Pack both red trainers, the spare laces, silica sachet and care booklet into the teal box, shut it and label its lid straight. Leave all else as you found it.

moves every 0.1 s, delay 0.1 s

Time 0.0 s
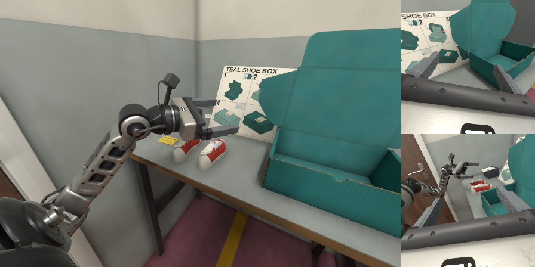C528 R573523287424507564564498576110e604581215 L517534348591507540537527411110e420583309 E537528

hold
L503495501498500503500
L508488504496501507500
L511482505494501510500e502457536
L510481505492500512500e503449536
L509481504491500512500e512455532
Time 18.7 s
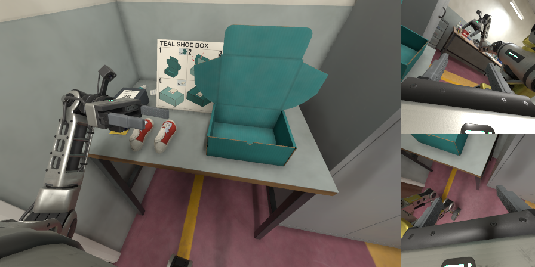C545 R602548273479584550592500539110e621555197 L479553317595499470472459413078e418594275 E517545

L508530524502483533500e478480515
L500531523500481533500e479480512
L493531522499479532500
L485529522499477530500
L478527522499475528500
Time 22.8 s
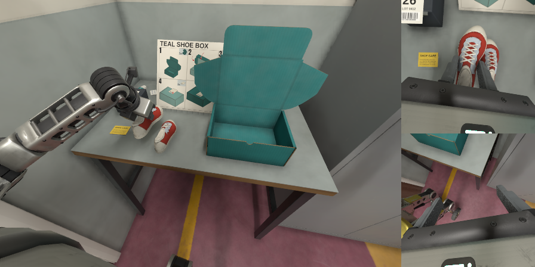C545 R602549273479584550592500539110e621556197 L454584363502582557594518470038e398566292 E517545

L558468500503528502500
L561477500503528502500
L563485499503528502500e537501525
L565492499504528502500e539502521
L566497498504527502500e539501518
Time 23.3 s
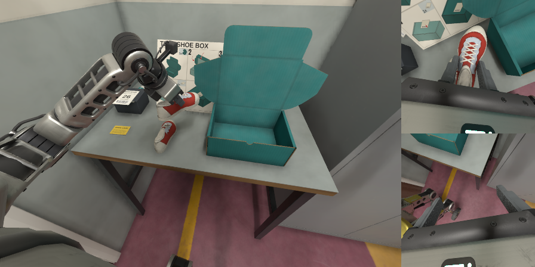C545 R602548273479584550592500539110e621555197 L485569363528580553566525429038e415564308 E517545

L566501498503526501500e539499516
L566505498503526501500e540498514
L565506498503527502500e542496512
L564506498503526502500
L563506498503525501500
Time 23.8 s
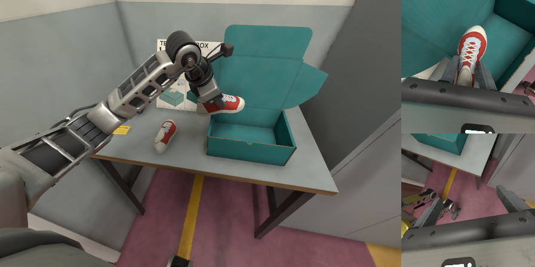C545 R602548273479584550592500539110e621555197 L520570362547579538522531408038e437563317 E517545

L559506498503524501500
L546505498503519501500
L532503499502513500500
L516502499501506500500
hold
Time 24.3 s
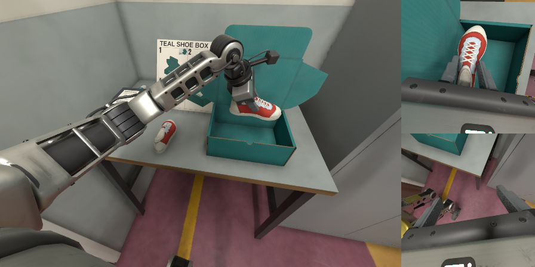C545 R602548273479584550592500539110e621555197 L547573361557579522485536408038e457558320 E517545

hold
hold
hold
hold
L502510507
L504523514
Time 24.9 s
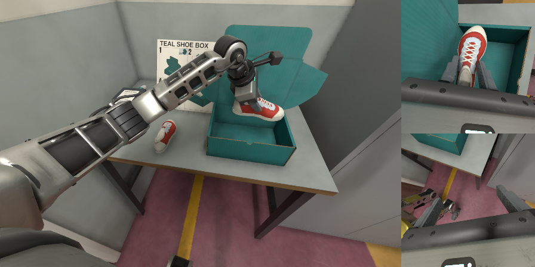C545 R602548273479584550592500539110e621555197 L549573361557579521484536408038e458558319 E517545

L504537513500501500500
L502544508
L500544504e501520490
L500539502
L500530500
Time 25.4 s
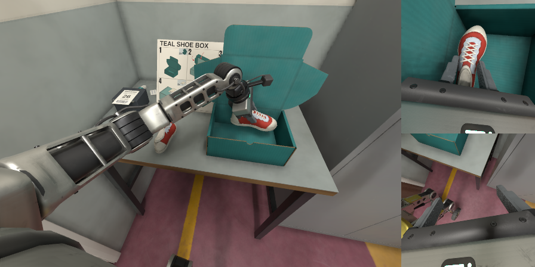C545 R602548273479584550592500539110e621555197 L550592366557579521483536408038e459564316 E517545

L500521500500500500515
L500510499
L500503499
hold
hold
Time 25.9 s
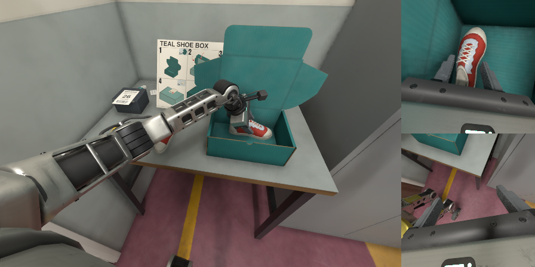C545 R602548273479584550592500539110e621555197 L550601366557579521483536408053e460568314 E517545

hold
L499488496
L497475491500499500500
L491465487499496499500
L483464485498492499500
L469470487496485498500
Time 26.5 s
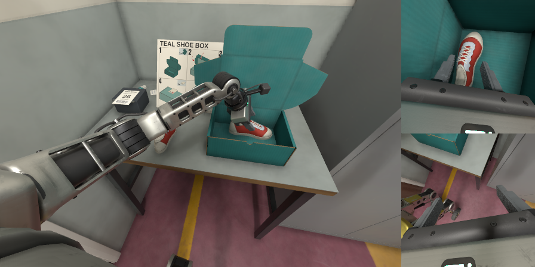C545 R602548273479584550592500539110e621555197 L548592362557579522486536408053e456567315 E517545

L456480491495477496500e465511494
L449487493494473496500e463514490
L448489493494472496500
L448489493494472496500
L447490493494473496500
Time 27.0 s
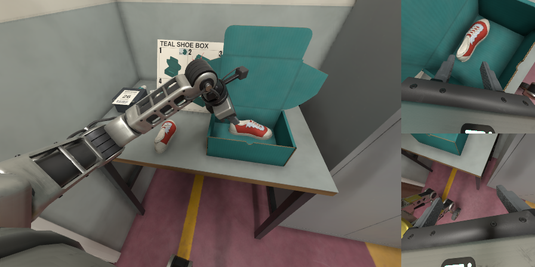C545 R602549273479584550592500539110e621556197 L529582357552578535520529406053e439571313 E517545

L447492493493473496500
L447494492493472496525
L447496492494472496500e474505486
L447498492494472497500e470499487
L446501492493472497500e466492487
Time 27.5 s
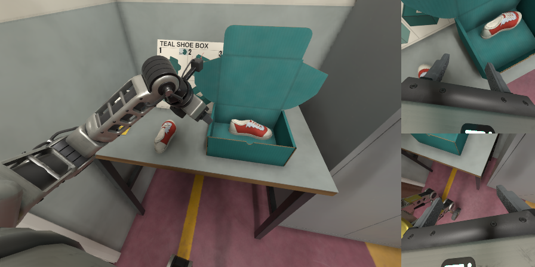C545 R602548273479584550592500539110e621556197 L498577353535579550569514429078e422573306 E517545

L446504492493472496500e461486485
L448508491494473496500e461485482
L452510491495475497500e466489480
L462509493495480498500
L474508495496486498500
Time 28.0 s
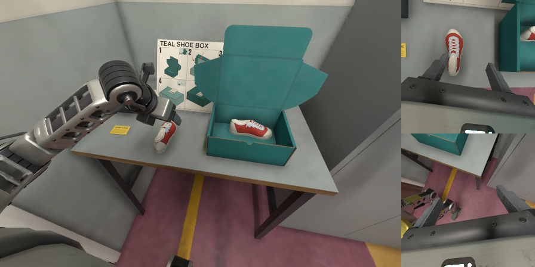C545 R602548273479584550592500539110e621555197 L471579348515583554595503470078e403567297 E517545

L487504498498493499500
hold
L499500500
hold
L500502501
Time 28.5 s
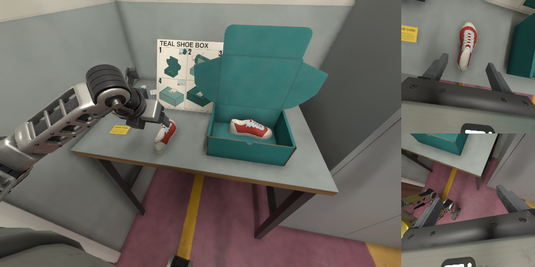C545 R602548273479584550592500539110e621555197 L464581347509585552598500483078e399566293 E517545

L500509506
L501519512500499500500
L501529518
L502535521
L502534521
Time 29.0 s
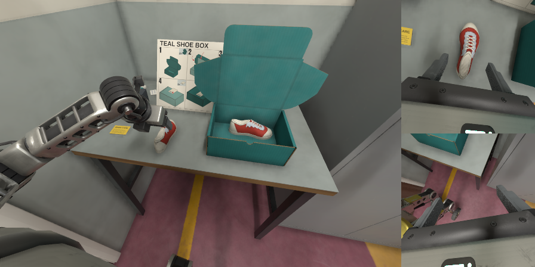C545 R602548273479584550592500539110e621555197 L464588351509585552599500483078e399568292 E517545

L503530518
L503522514
L502515510
L501508505
L500503501
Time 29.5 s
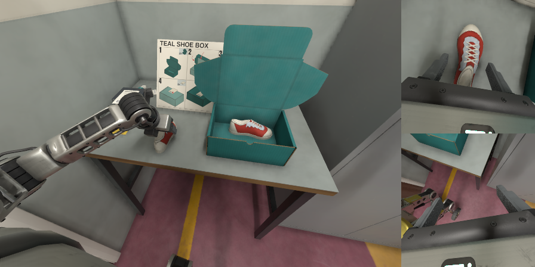C545 R602548273479584550592500539110e621555197 L465603360509585552599500483078e403573291 E517545

hold
L500500500500500500460
L500500500500500500460
L500500500500500500460
L500499500500500500483
